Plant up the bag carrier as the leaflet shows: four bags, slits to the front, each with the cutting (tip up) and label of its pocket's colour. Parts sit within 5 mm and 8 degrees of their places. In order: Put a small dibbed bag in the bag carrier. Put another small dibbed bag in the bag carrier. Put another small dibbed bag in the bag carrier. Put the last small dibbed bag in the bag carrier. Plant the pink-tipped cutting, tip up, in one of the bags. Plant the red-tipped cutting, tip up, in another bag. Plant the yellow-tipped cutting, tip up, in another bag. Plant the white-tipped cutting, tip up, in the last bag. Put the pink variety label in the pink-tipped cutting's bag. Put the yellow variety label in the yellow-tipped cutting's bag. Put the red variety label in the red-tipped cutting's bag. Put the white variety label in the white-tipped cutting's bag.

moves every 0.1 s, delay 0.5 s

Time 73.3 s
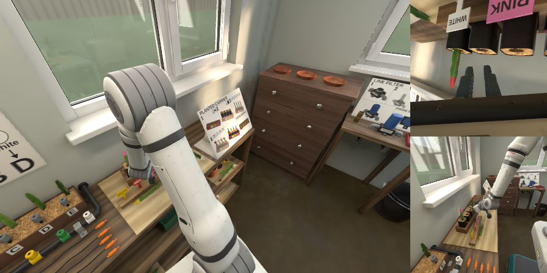C540 R437642402491549587405523477016e472529320

R493506476493472482500
R494506477494472481500
R495506478495472481500
R495507478495472482500
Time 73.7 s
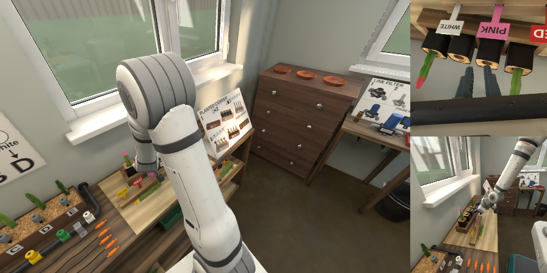C540 R432644390469568566432532435016e480524315

R495508478494472483500
R495509478494472483500
R497510480495472482500
R499510481495473481500
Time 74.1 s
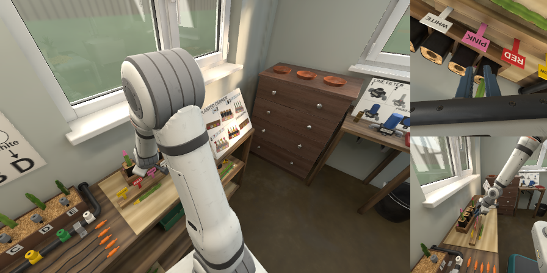C540 R430647381465581547466536413016e483522312

R500512482495473480500
R500515483496474480500
R500520485496477482500
R501522488496482484500
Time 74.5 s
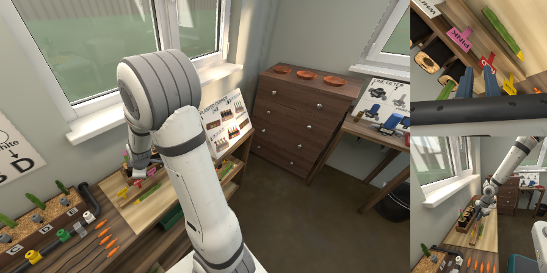C540 R428650372474593525518531406016e481523312

R502518493496490490500
R501511497498496495500
R501505500
hold
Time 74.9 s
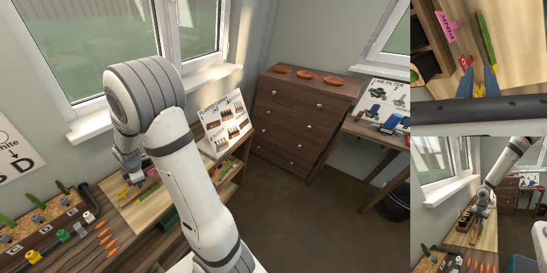C540 R427655364493599512558514420016e474526314

R500500500
hold
hold
hold
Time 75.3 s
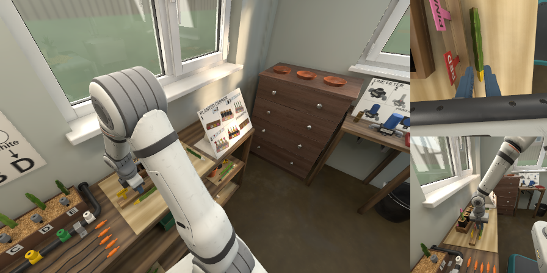C540 R428662361507599507572500431016e467531318

R500505500
R501510500
R501518501499499500500
R502522502
R502522502
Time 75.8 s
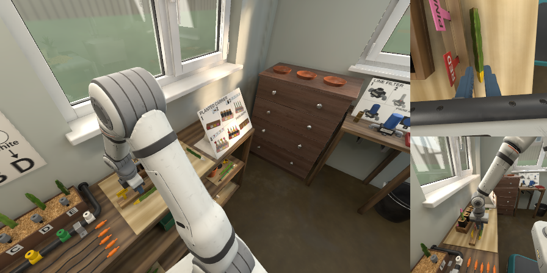C540 R428663361508599507572500431016e466531318

R501518502
R501512501
R501507501
R500503500
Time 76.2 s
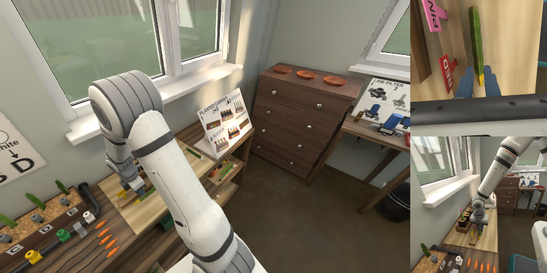C540 R428668361508599507573499431016e464533320

R500501500
hold
hold
R500500500500500500484
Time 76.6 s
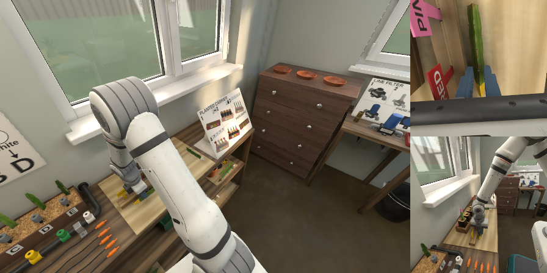C540 R429675362508599507573499431016e461537324

hold
hold
hold
hold
hold
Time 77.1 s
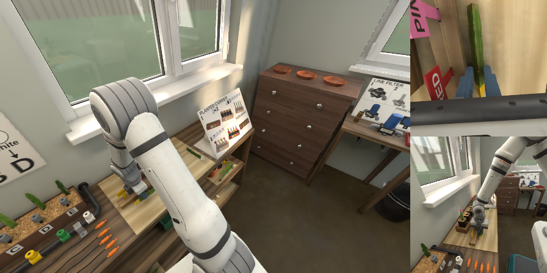C540 R429675362507600507573499431016e460538325

hold
hold
R500495500
R502491499500499500500
